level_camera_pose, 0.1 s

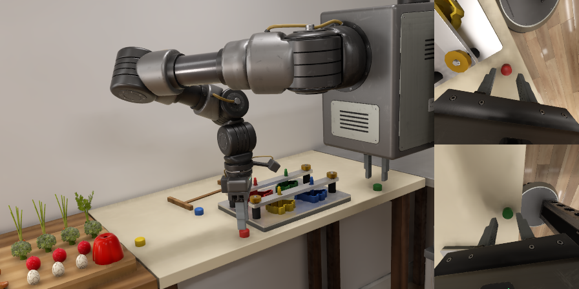R 438 461 1325, 0 100 0, 70 0 -71, 40. L 27 464 1074, 1 100 0, -16 0 -99, 44. Base. Camera 1347, -2 24 97, 100 8 0
R610615581500600500570500429040 L507616518501600500484500401044 B500500500

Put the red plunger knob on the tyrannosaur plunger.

R610616581500600500571500430040 L507616518501600500483500401044
